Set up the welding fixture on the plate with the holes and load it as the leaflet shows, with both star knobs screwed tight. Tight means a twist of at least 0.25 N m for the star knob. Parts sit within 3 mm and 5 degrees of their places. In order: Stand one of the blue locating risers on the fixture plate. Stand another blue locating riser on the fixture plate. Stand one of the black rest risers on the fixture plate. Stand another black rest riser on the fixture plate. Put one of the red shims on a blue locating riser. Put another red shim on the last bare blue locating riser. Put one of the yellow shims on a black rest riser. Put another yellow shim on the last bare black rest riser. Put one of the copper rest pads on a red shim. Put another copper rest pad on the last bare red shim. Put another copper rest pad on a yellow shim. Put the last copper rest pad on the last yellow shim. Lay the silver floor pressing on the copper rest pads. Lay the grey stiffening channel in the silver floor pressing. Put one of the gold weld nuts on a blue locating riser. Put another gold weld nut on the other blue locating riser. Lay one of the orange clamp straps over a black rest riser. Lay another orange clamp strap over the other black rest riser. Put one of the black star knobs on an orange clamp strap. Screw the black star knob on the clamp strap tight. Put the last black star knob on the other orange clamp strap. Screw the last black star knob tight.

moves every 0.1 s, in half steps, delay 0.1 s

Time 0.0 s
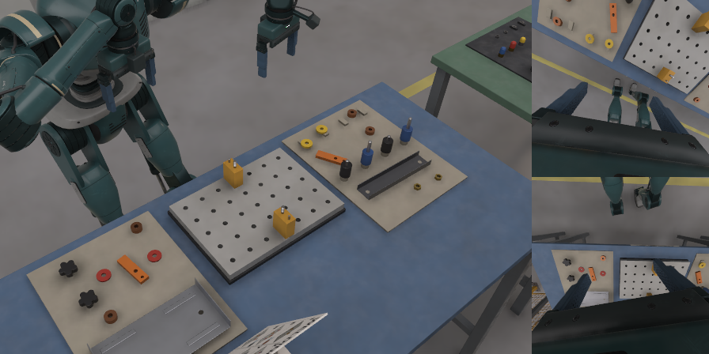C546 R428698504500600500561500579110e382678455 L511706549501600500439501420110e508667621

hold
B504502496
B513508487
B525516475
B537524464
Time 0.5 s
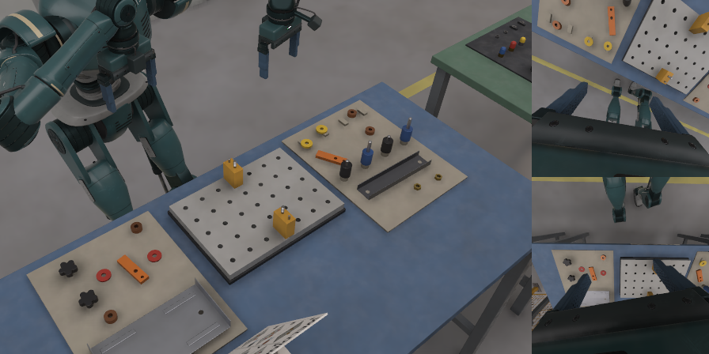C546 R428698503500600499562500578110e382678455 L512706547501600500438501421110e511667619

B546528456
B551530452
B550530451
B546528455
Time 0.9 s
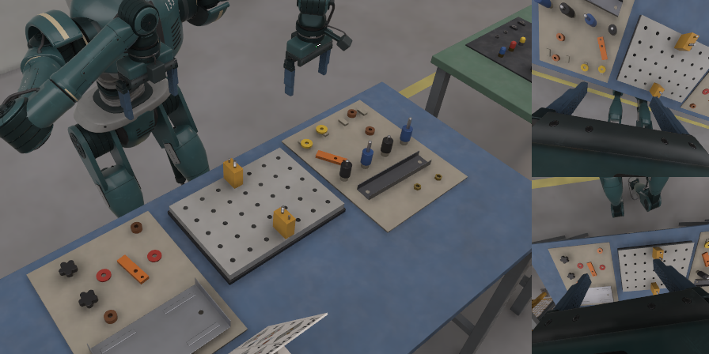C546 R441698495500600500572500569110e388678454 L530706527501600500428501430110e534667602

B538523462
B527517473
B514509486
hold
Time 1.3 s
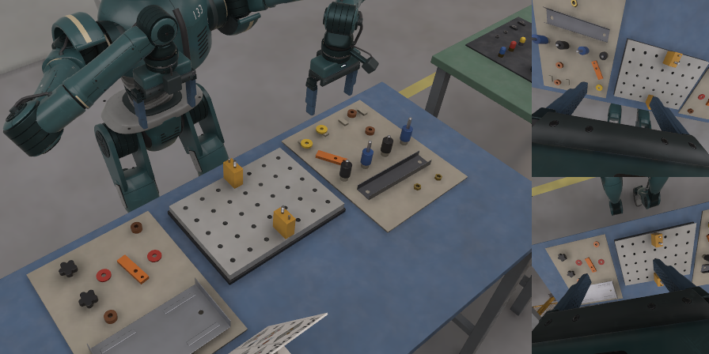C546 R449699488500600500579500561110e392678453 L541706511501600501422501438110e555667583

hold
hold
hold
hold
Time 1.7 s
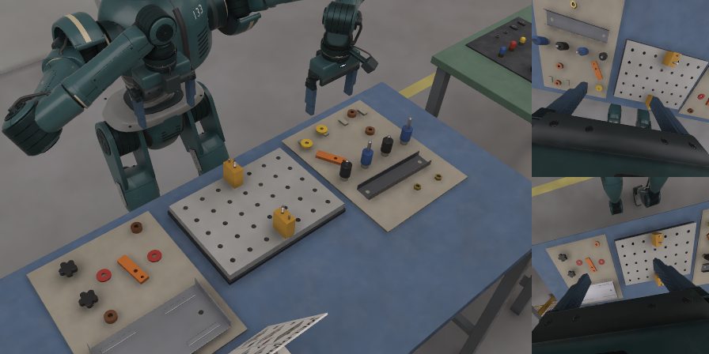C546 R449698488500600500579500561110e393678453 L540706511501600500422501438110e556667582

hold
hold
R490514488500502500500e476500502 L514508508
R480534474500504500486e448502503 L532518520500500500486
R466556456500514500500e416504509 L556532537
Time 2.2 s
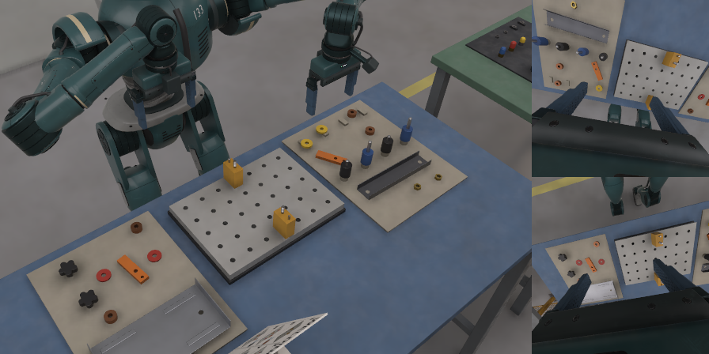C546 R448699487500600500579500561110e391678453 L541707512501600500422501438110e556667583

R457572444500528500475e398506517 L572542547500500500472
R451582435500542500500e396522521 L583548555
R451584435500550500477e408536523 L583550555500500500474
R449584435500552500500e416540527 L585550555
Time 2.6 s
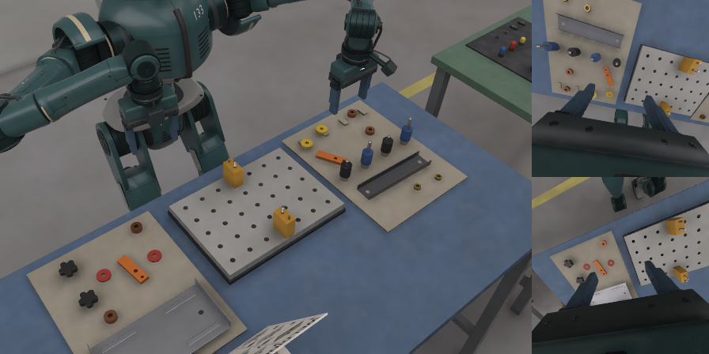C546 R440713477500600500589500545080e372680456 L555715521500600500421500438081e559673594

R449584433498554500478 L585550555500500500477
R451582433498554500500 L585548555
R451584435498554500489 L583548555500500498490
R451584435500554500500 L583548555
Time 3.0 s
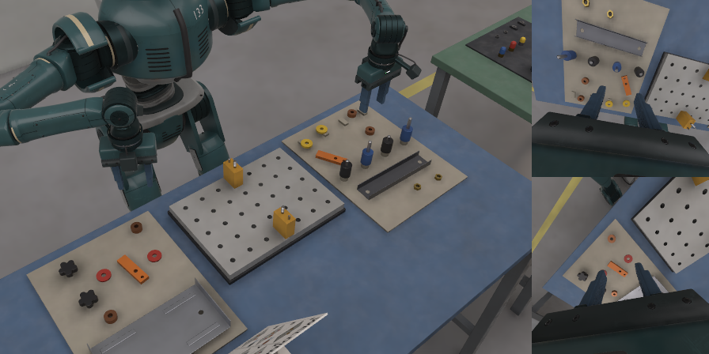C546 R430731463500600500600500509049e356688462 L572725532500600500421500438049e561679605

R449584435500554500500 L583548555
R449582433500554500500 L583550555e498512526
R451582435498552500500 L583550553500500500500
R455584440498544500500 L579552551
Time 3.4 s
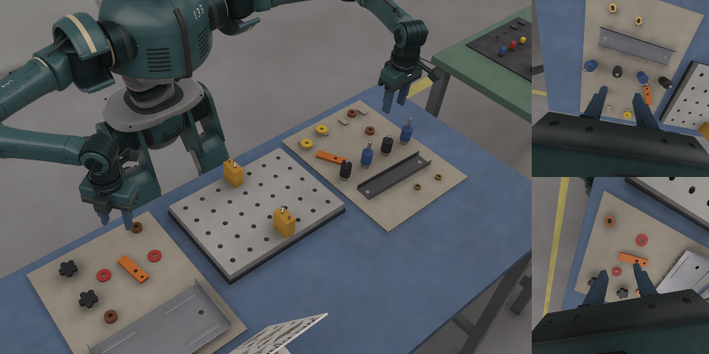C546 R420748449500600501595500470045e347692467 L590735544500600500421500438046e560684612

R459582446500532500500 L572554547
R470566462500518500500 L550546533
R482546478498508500500 L528534518
R494524492 L510518508
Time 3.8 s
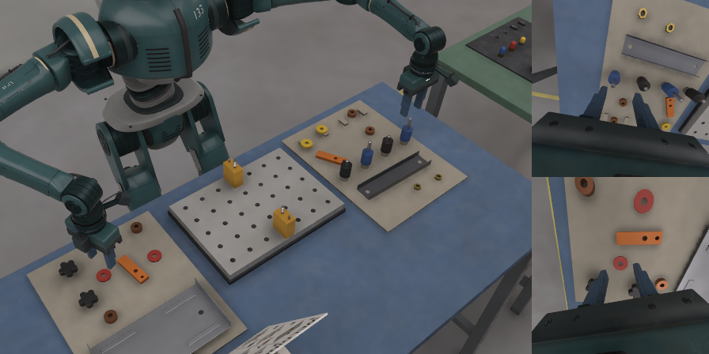C546 R411765438500600501585500447045e345694469 L604746553500600500421500438046e560687613

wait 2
L500500498
hold
L500502500
L500512502
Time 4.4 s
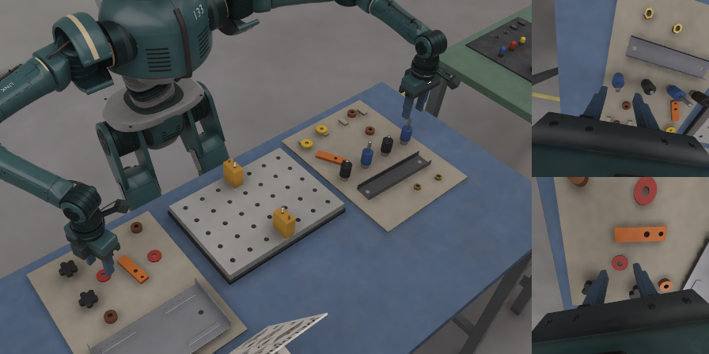C546 R411768437500600500585500447045e345695469 L605748554500600500421500438046e560688613

L500528502
L502552504
L502570506
L502576506
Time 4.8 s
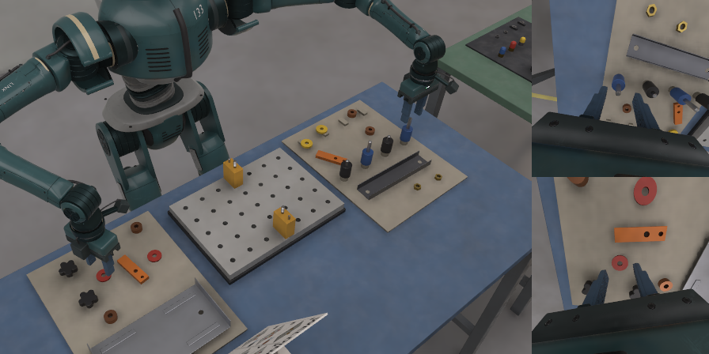C546 R411768437500600500585500447045e345695469 L605754554500600500421500438046e560690613

L500572502e502516488
L500554500
L500534500500502500460
L500518502500500500460
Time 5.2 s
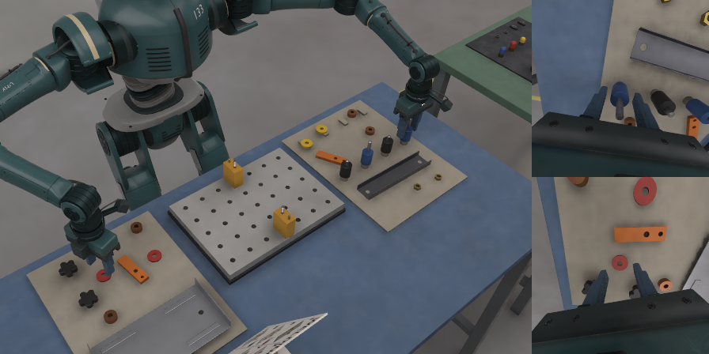C546 R411768437500600500585500447045e345695469 L606767555500600500421500438046e561693611

L500506500500500500460
hold
hold
hold
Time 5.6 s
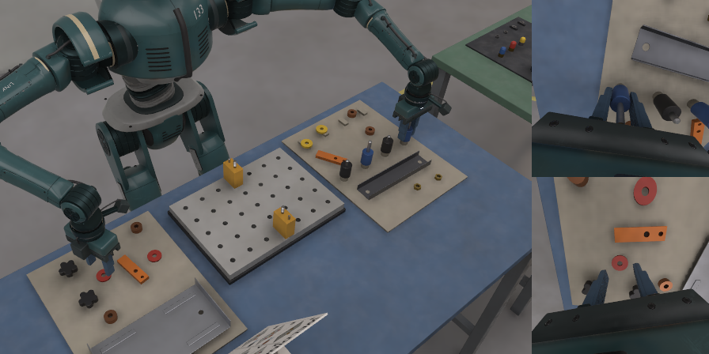C546 R411768437500600500585500447045e345695469 L606770555500600500421500439030e561694611

L500498500
L500480500
L496456498
L480426486500502500500
L458410474500506500500
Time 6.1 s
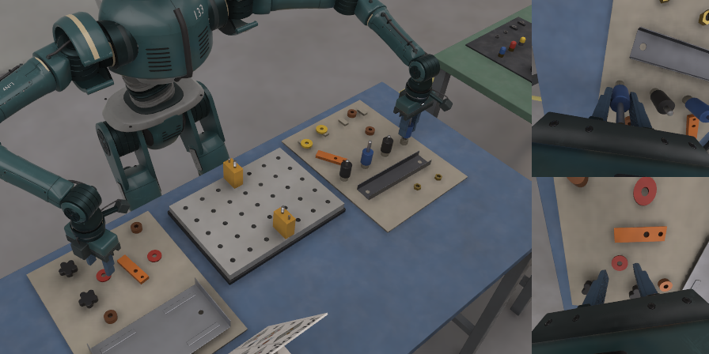C546 R411768437500600500585500447045e345695469 L605765555500600500421500439029e561693612

L434412459500510500500
L420426453500514500500
L411442449500516500500e500478494
L405454445500518502500e502480482
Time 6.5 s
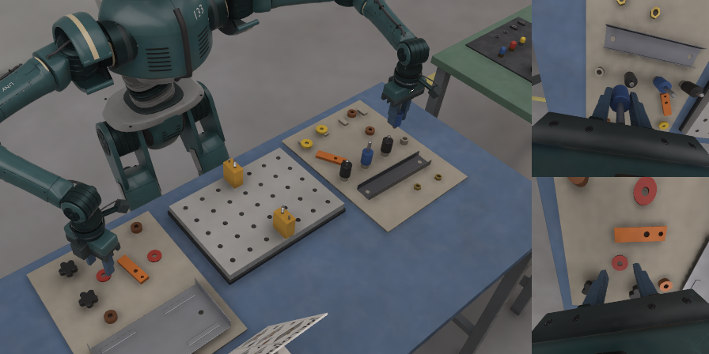C546 R411768437500600500585500447045e345695469 L594750548501600500417501444029e560688614

L401464441500520502500e504486470
L401474439500520500500e504490462
L399494441500520500500e504494454
L399512443500520502500e503494450
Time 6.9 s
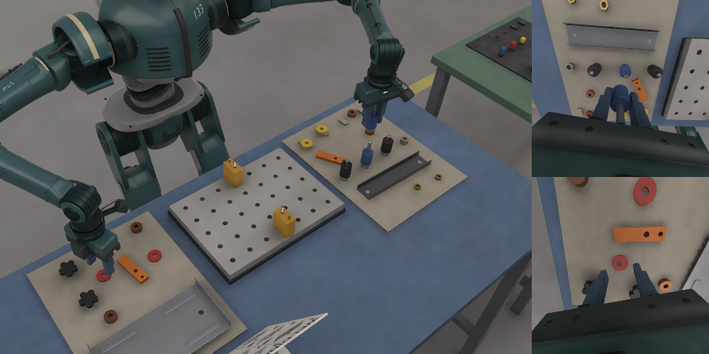C546 R411768437500600500585500447045e345695469 L571742534501600500410501457029e561685609

Re500494498 L399524443500520502500
L401530443500518502500
L401530443500518502500
L401532443498520502500
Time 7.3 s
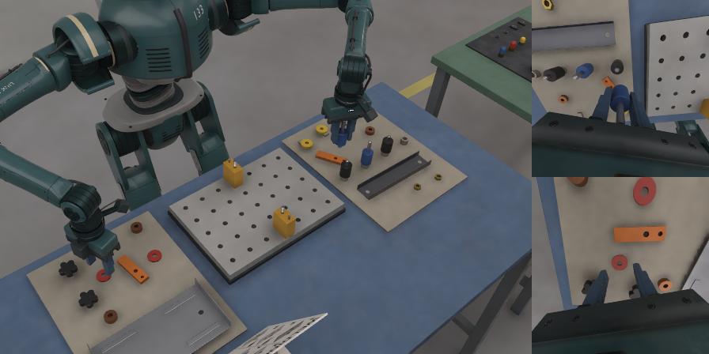C546 R411768437500600500585500447045e345694469 L551747522500600501405500470029e561684597

L401530443498520500500
L401532443500518500500
L405534445500514500500
L413538449500510502500e473516420
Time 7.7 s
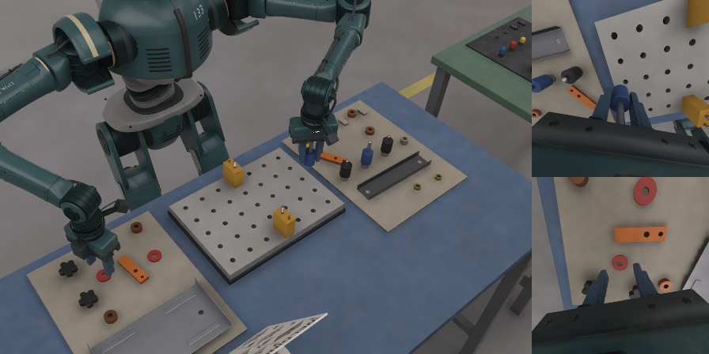C546 R411768437500600500585500447045e345694469 L530754511500600501401501483029e559688580

L436536463
L464530480
L486518492498500500500
hold
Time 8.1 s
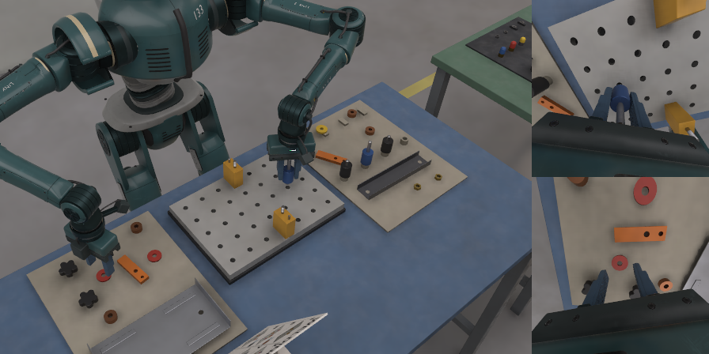C546 R411768437500600500585500447045e345694469 L520761504500600501401500486029e554691567

hold
hold
L504504502
L508512502
L508520500
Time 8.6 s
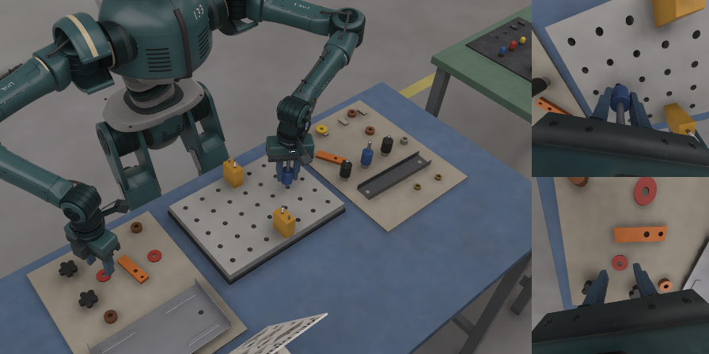C546 R411768437500600500585500447045e345694469 L519762504500600500401500486029e554692567

L504522500
L500520500
L500518500
L500510500
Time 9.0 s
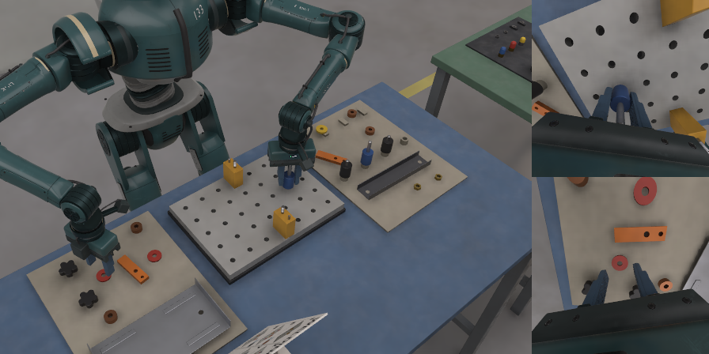C546 R411768437500600500585500447045e345694469 L520766504500600500401500487029e554694567

hold
hold
hold
L500500500500500500515
hold
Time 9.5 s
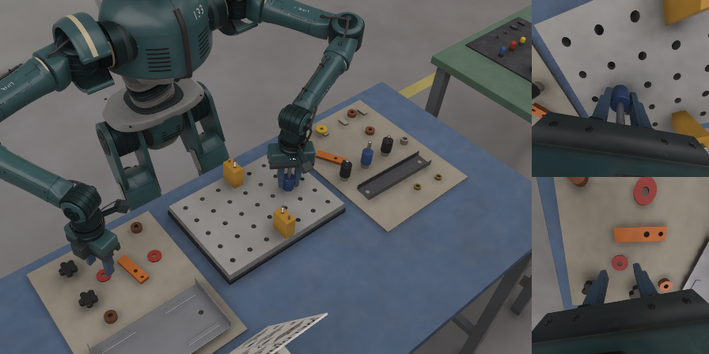C546 R411768437500600500585500447045e345694469 L520768504500600500401500486029e554695567

hold
hold
L500490500
L500470500
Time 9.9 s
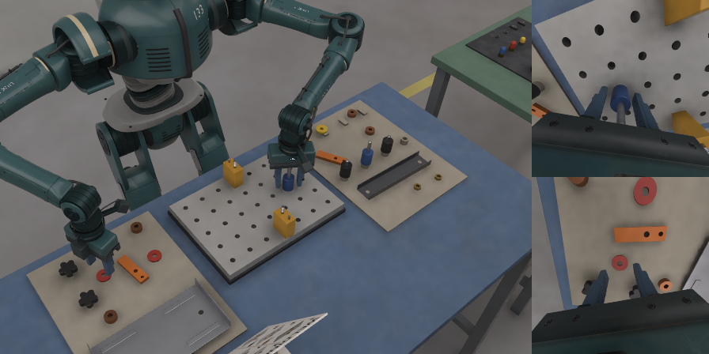C546 R411768437500600500585500447045e345694469 L520768504500600500401500486044e554695567

L502442502
Re500500500 L508412504e506454512
L526406512e512452528
L556420525e518460548
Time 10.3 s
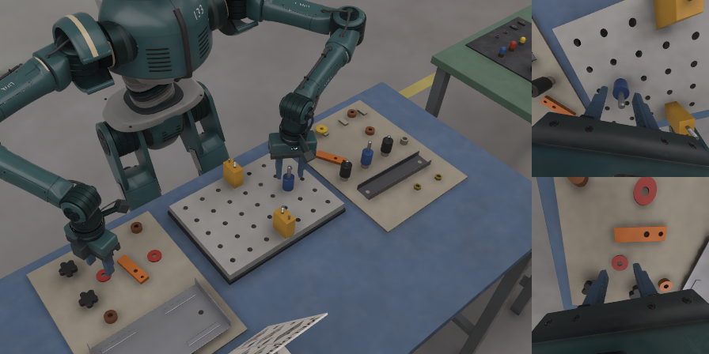C546 R411768437500600500585500447045e345694469 L521757504500600500401500486044e555690569

L582452539502500500504e521478564
L598478547e521490574
L603496551
L605502551
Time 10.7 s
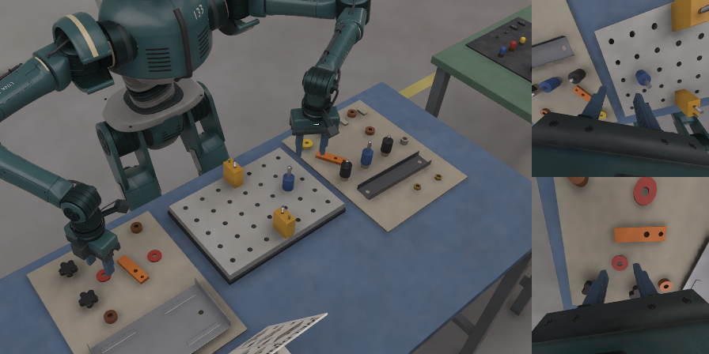C546 R411768437500600500585500447045e345694469 L535745511500600500401500486048e559684581

L605502551500500498500
L603502551
L602504549500500498503e503504556
L600510547e502504544
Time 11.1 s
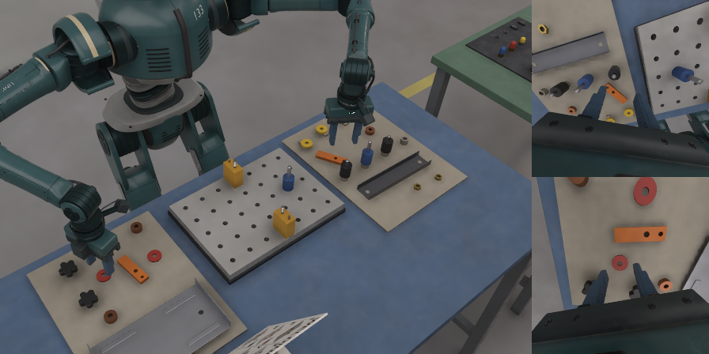C546 R411768437500600500585500447045e345694469 L554745521500600500401500487048e561686596

L582516541500500500494e500500534
L554520527e500508520
L528516512e500508508
hold
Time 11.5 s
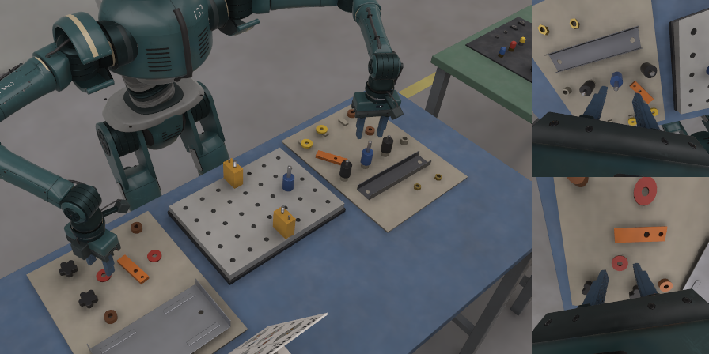C546 R411768437500600500585500447045e345694469 L573748530499600500401499487046e561687603

L502502502
L500500500
hold
hold
hold
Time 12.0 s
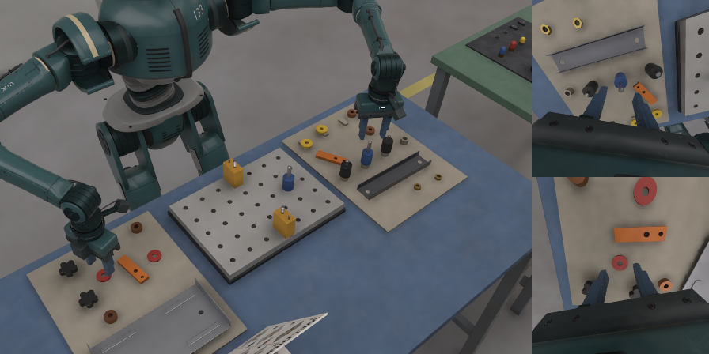C546 R411768437500600500585500447045e345694469 L575750531500600500401500487046e561687604

hold
hold
L498500500
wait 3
L500520500
L500544500
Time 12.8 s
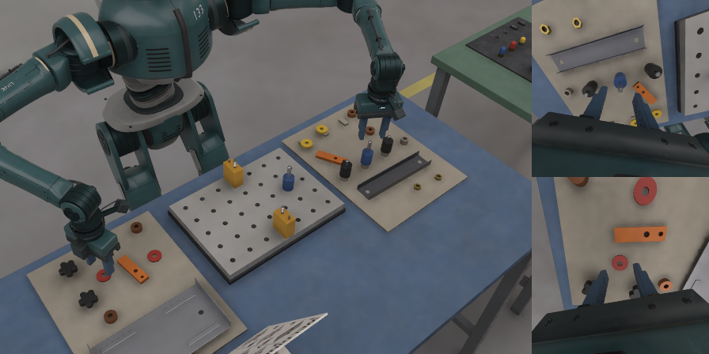C546 R411768437500600500585500447045e345694469 L574750531500600500401500487046e561687604

L500574500
L500588500
L498578500
L498554500500500500460
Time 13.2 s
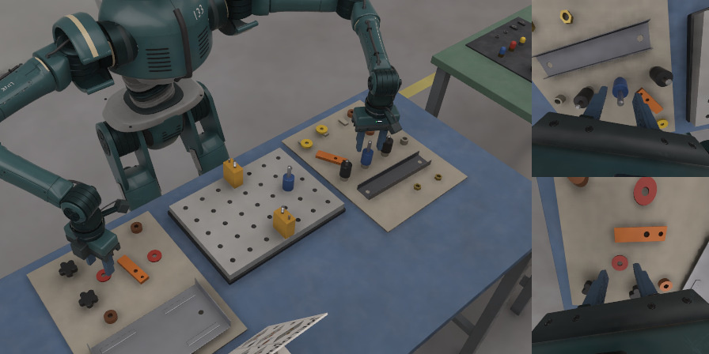C546 R411768437500600500585500447045e345694469 L574763531500600500401500487046e562692602

L500526500500498498460
L500510500500498498460
L500502500500500500500
hold
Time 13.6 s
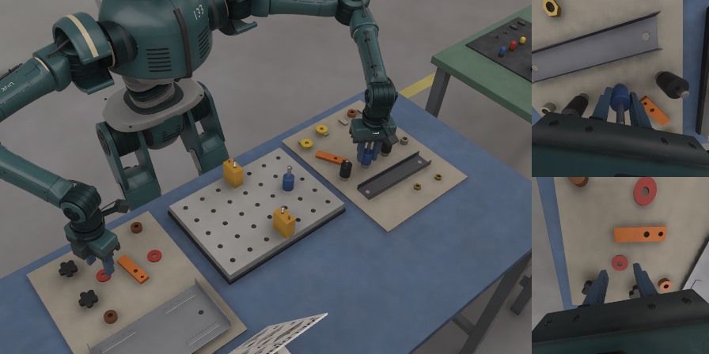C546 R411768437500600500585500447045e345694469 L574770531501600500401501486030e561695601

hold
L500498500
L500480500e500488506
L496456498e502476504
L482426488
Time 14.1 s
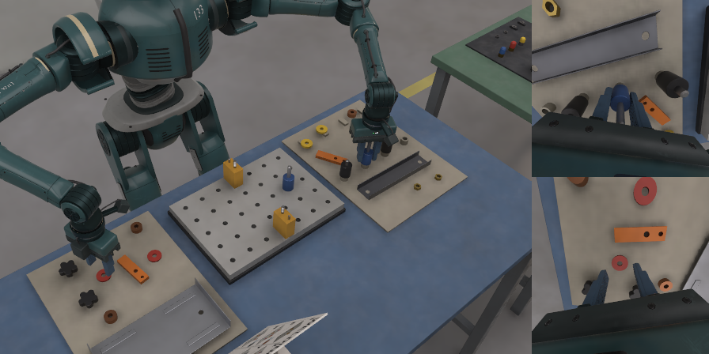C546 R411768437500600500585500447045e345694469 L574770531500600501401500486029e561695601

L462410476
L440412461
L422430453
L409448445
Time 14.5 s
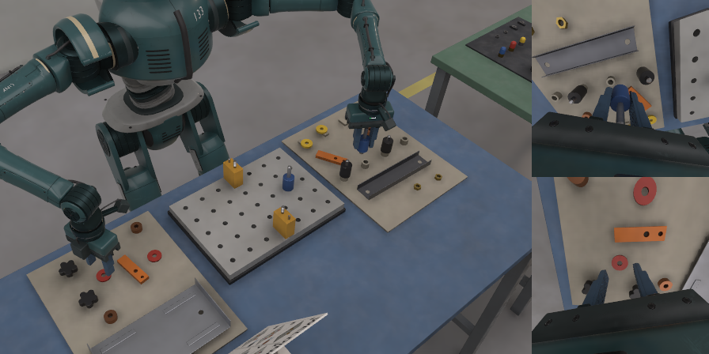C546 R411768437500600500585500447045e345695469 L567753526500600500401500486029e562689600

L405462441e495482442
L401472441e491480434
L401474441e487484430
L401476441e481486424
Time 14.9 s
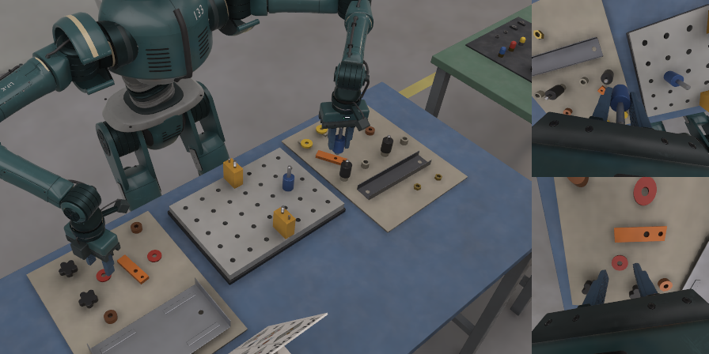C546 R411768437500600500585500447045e345694469 L548744515501600501401501486029e560685587

L401476441498500502500e475486420
L401484441e469488418
L401492441e463492416
L403512441e459502418
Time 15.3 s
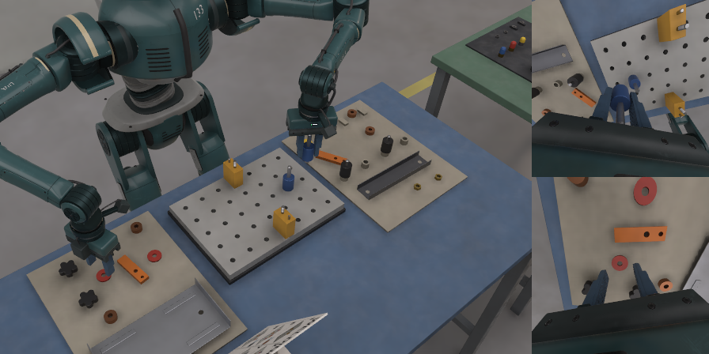C546 R411768437500600500585500447045e345694469 L528740502500600500401500486029e555682571

L403528443e453512418
L405540445e449522421
L407542445e443524423
L407542445e437524427
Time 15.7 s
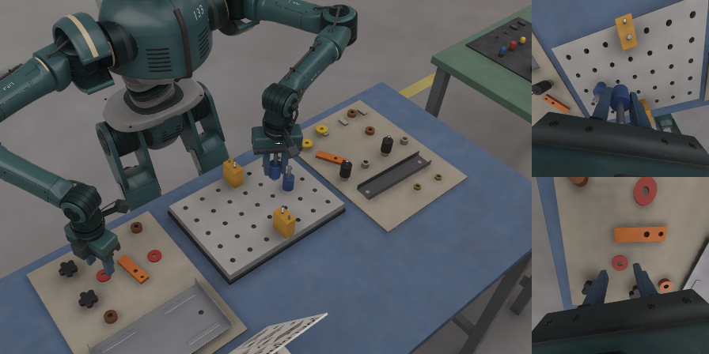C546 R411768437500600500585500447045e345694469 L510744491500600500401501486029e546684553

L407542445e431526431
L411546447e427530435
L418546451500500502500e429530447
R500500500 L442542465
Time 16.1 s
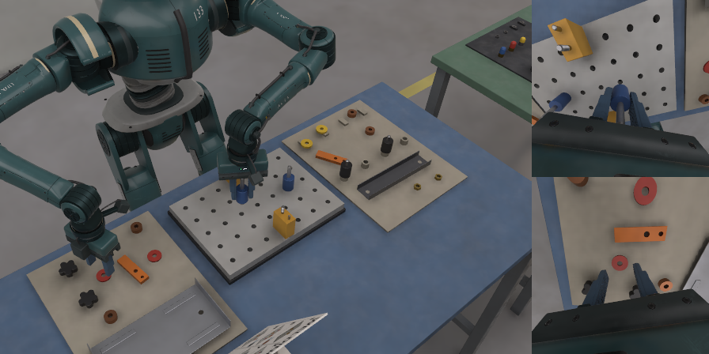C546 R411768437500600500585500447045e345694469 L489754478501600500401501486029e531690538

L466534482
L488520494
hold
hold
